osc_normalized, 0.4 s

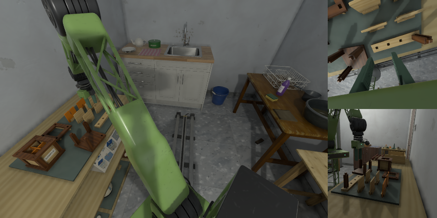R 858 -93 180, 0 1 -100, 47 -88 -1, 46. Base. Camera -4 131 767, 51 -57 -64, -74 -67 0

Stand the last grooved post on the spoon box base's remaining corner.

[0.255, -0.537, -0.060, -0.002, 0.007, 0.062, 0.11, 0.000, 0.000, 0.000]
